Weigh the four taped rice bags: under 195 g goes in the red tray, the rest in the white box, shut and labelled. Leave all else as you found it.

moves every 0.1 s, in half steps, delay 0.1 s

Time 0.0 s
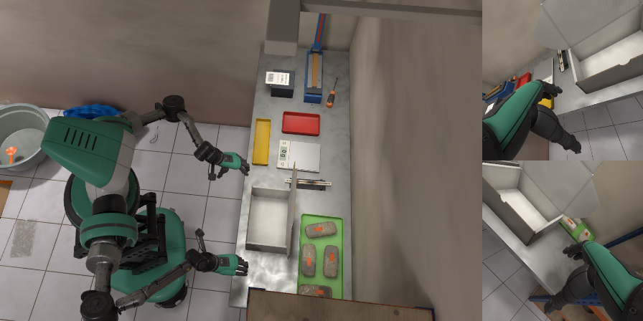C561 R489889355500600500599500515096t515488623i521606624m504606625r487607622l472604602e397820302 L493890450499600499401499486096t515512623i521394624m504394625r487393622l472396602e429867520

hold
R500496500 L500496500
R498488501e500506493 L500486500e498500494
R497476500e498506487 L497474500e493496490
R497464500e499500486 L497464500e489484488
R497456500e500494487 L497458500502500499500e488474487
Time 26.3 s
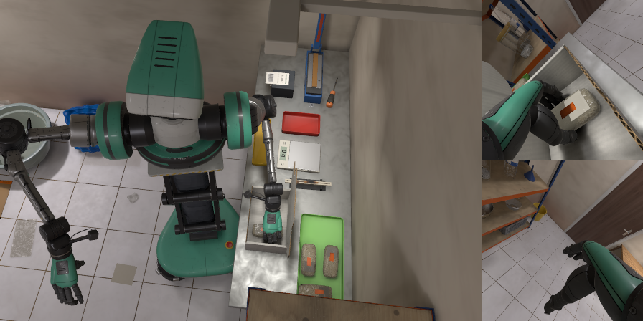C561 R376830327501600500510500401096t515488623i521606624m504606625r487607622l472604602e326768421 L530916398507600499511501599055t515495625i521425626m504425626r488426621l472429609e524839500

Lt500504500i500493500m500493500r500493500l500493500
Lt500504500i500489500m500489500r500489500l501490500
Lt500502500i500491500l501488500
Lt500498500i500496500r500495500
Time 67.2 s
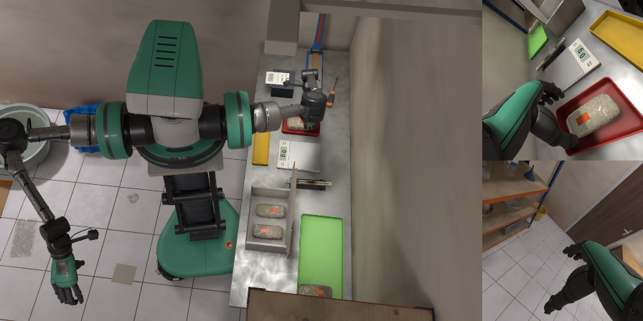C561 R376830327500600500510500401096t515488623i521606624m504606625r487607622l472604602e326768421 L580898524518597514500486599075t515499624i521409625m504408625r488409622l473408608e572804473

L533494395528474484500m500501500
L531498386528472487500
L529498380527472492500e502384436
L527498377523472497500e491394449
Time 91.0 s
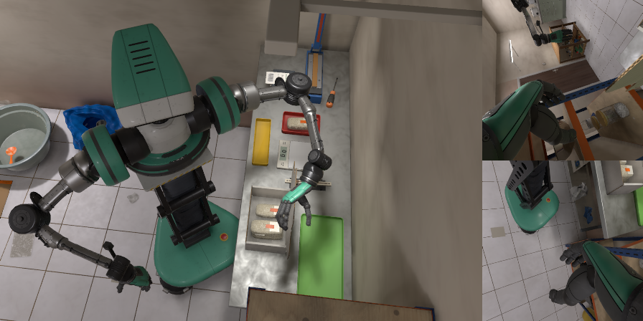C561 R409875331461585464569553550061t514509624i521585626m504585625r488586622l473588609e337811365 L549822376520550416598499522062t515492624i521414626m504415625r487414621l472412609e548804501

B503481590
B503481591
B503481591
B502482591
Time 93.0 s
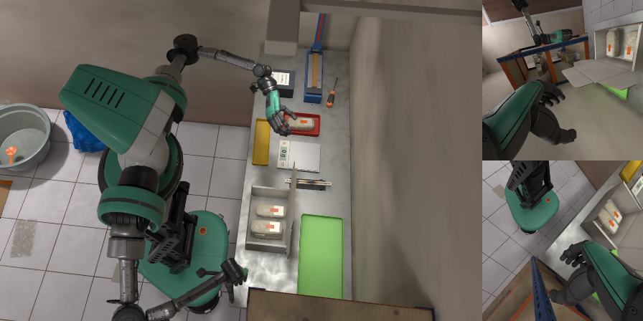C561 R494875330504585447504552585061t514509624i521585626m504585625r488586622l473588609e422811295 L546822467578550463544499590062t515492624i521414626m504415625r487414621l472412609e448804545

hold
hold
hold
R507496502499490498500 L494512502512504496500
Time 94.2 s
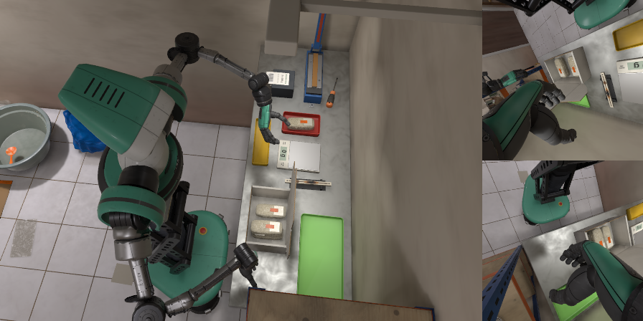C561 R514867341539582458464556575061t514509624i521585626m504585625r488586622l473588609e437824303 L540844472578558476559443557062t515492624i521414626m504415625r487414621l472412609e452805544

R581470564512462493500 L512574466542512503500
R578476569516466495500 L527566437531502514500
R574482572519468496500 L538558411522492526500
R568496569520474497500 L542544393511484537500
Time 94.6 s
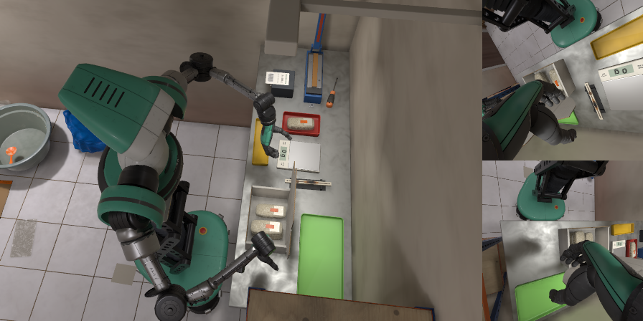C561 R529862356550584477448550569061t514509624i521585626m504585625r488586622l473588609e452828312 L544859461572568488567437541062t515492624i521414626m504415625r487414621l472412609e468823529

R559506561520480500500 L539530393500482543500
R543514547516486501500 L526516412493482538500
R531514534513490500500 L516508438493486528500
R513508518 L505504471496492515500
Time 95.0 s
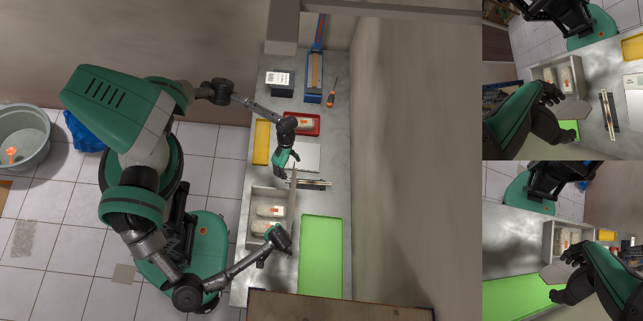C561 R539864366551586493440542568061t514509624i521585626m504585625r488586622l473588609e461830320 L550864444553584494575456549062t515492624i521414626m504415625r487414621l472412609e484828509

R503502508 L500500490
hold
hold
hold
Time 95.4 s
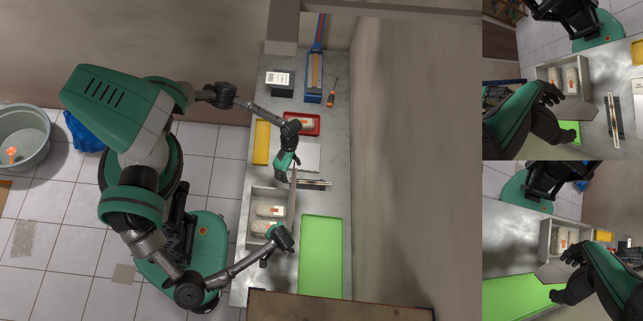C561 R540864368551586494439541568061t514509624i521585626m504585625r488586622l473588609e461830321 L549864442551586494576458550062t515492624i521414626m504415625r487414621l472412609e485828507

hold
hold
L501502502
hold
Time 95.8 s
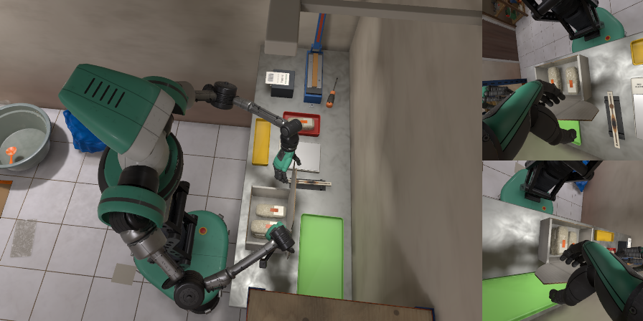C561 R540864367551586494439541568061t514509624i521585626m504585625r488586622l473588609e461830321 L550864442551586494576458550062t515492624i521414626m504415625r487414621l472412609e485828507

hold
hold
R517530510 L509532506497496500500
R530556520504504499500 L516560508494490499500
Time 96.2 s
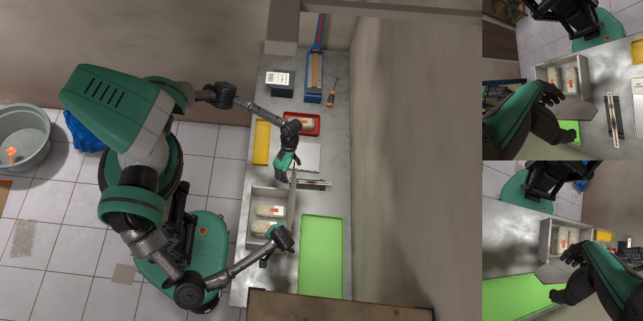C561 R542868369551586494439541568061t514509624i521585626m504585625r488586622l473588609e461831322 L551868443551586494575459552062t515492624i521414626m504415625r487414621l472412609e484828507

R518554524516524498500 L505558504482470503500
R493526520531550494500 L486528495468448504500
R471504522542574493500 L466504488456426505500
R461492527550586493500 L456492481449416506500
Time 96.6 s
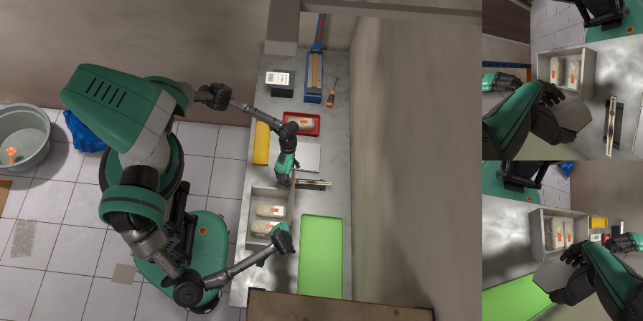C561 R542873372551586494464528589062t514508624i521585626m504585625r488586622l473589609e454837322 L549874442551586495555472579063t514493624i521414626m504415625r487414621l473411609e475835512

R462490539554588492500 L454488469446412505500
R470490550554586492500t503501501l498498501e401554515 L460490460446414505500
R483494563545572493500t504502501l497498501e425556540 L469492446455428504500t503498500l497501500
R493496570534554495500 L478496434465446504500t503497501
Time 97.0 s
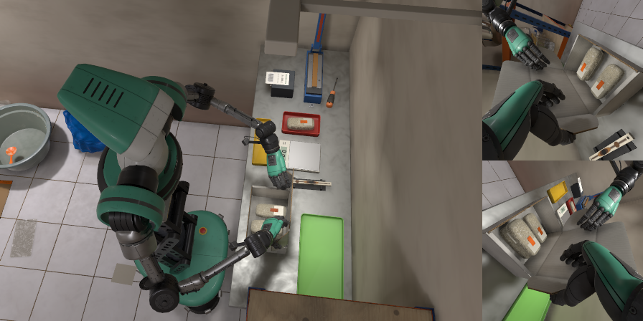C561 R535871383551586494523492597063t514507625i521585626m504585625r488586622l474586610e436847324 L540872434551586495498507600064t513493624i521414626m504415625r487414621l475413609e458843516

R503498570515526496500t503502500r500498500l497499500 L487498430483476500500l496500500
R507496562502502499500t501507500i500497500m500498500r500494500l498496500 L489502436497498500500t503497501l497500500
R498478537t502513499i500494499m500496499 L474502459504506499500t502498500r500502500
R481454504t502522498i500490499m500494499 L454504482t502492500i500503500m500502500r500506500l500504500
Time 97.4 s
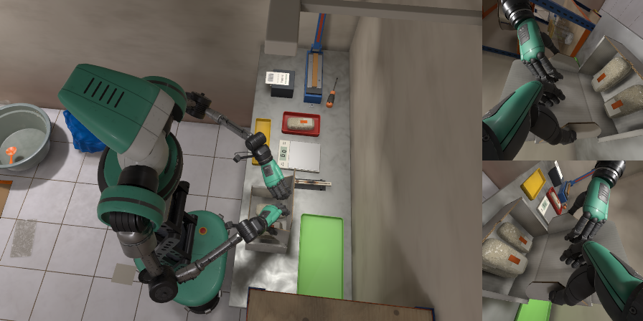C561 R535868392551586495528490596054t515513624i521580625m504582625r488581622l472583610e437851330 L537872423551586495493510599064t515494625i521414626m504415625r487415621l472414609e457848509

R466428455509508506500t502532494i500486498m500492499l500499499 L443502491500498503500t501487499i500506499m500504499
R462414416518516514500t502533491i499485498m500492499e472478453 L445498487495494506500t501485499i500507500
R469408390529524521500t499490502i500503501m500498501r500497500l500497500e471474452 L453498478492492509500t500503500i500497500m500498500r500496500l501497500
R483410382534528525500t498478505e480474460 L462502473490488513500
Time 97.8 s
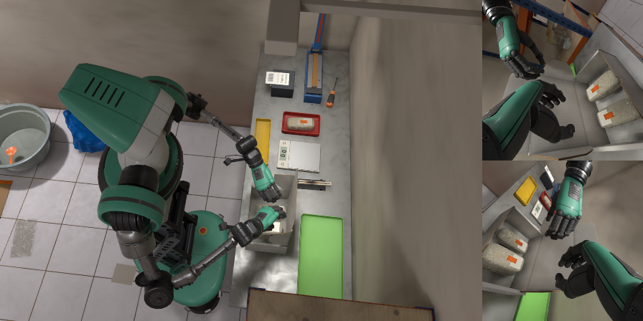C561 R529854379544590500537482591018t517539620i520568624m504575624r488579622l472581609e433847323 L527872421548587493490513599049t516483624i521419625m504417625r487418621l473416609e451850510

R508420398539532528500 L471506469488486514500
R530432424545532529500 L475508467485484514500l499498500
R555446453550532530500 L475510467484484515500l499498500e467526463
R569456475551532531500 L473510465484482515500
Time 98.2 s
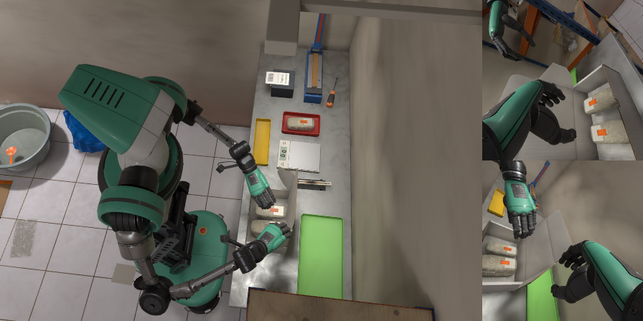C561 R535840364526594524563465570045t515517625i521577626m504577625r488577622l472579609e436845320 L520874413539591489476522595062t515492625i521415625m504415625r487415621l472412609e446855504

R580468497552532536500 L475514464484482515500
R587476512551532537500 L475518461481482514500
R590490530547532539500 L475526461481482514500
R588500546544532542500 L477534463481480514500
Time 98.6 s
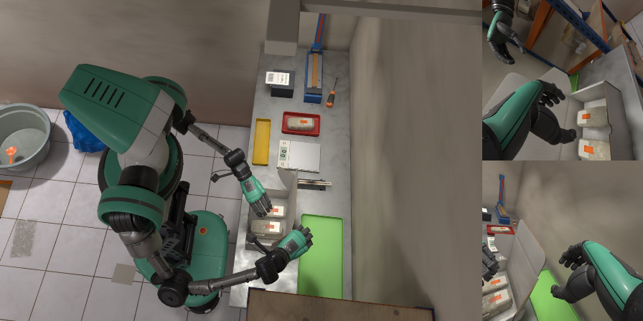C561 R551836368509585551585466542045t515517625i521577626m504577625r488577622l472579609e452843327 L515878405532593482461530587062t515492625i521415625m504415625r487415621l472412609e438859496

R575512566542532546500 L477546463481480514500
R560524582540530550500 L476558465478480514500
R535540599538528554500 L475576467479480516500
R514548605534522552500 L474584469482480516500e461502479
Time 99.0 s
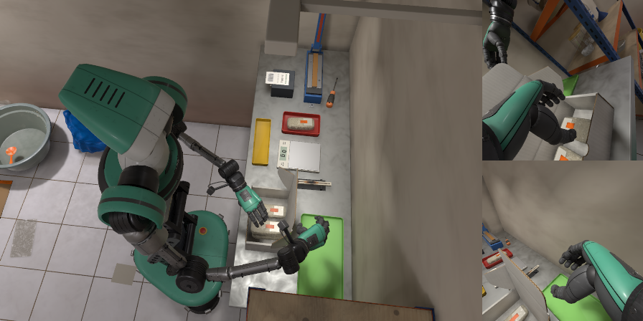C561 R561839383495571570597488520045t515517625i521577626m504577625r488577622l472579609e463842338 L511888399526593474448536577062t515492625i521415625m504415625r487415621l472412609e428861489

R500538573521514534500 L481560479490488510500e482500493
R499516531508506514500 Le496500501
R500502503 L500502500
L500500500500500500500
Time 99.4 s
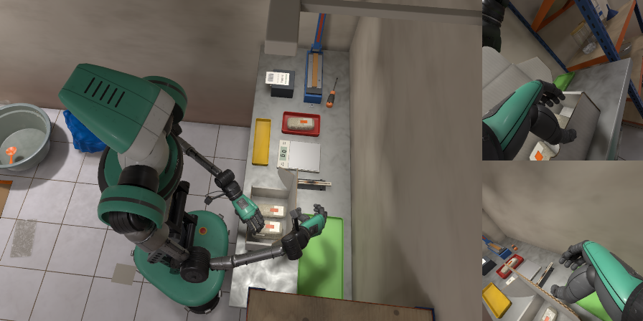C561 R560843393488563577599502514045t515517625i521577626m504577625r488577622l472579609e463844344 L508896396523593471442537573062t515492625i521415625m504415625r487415621l472412609e425861488

hold
R481500502499500496500 L506512501
R446500508499500486500 L516532501
R414502512498500474500 L519538498
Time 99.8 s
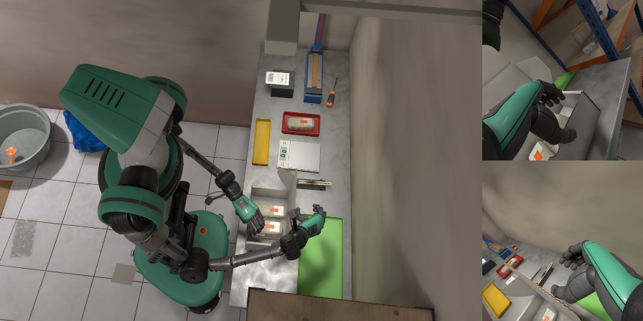C561 R556843393491563577599498513045t515517625i521577626m504577625r488577622l472579609e459847343 L510899396523593471442537573062t515492625i521415625m504415625r487415621l472412609e427861488

R400504513496500465500e391556495 L513524498
R401512512496498465500e384548500 L509506498
R408526512497498472500e387536503 Lt498498500
R426540508498498484500
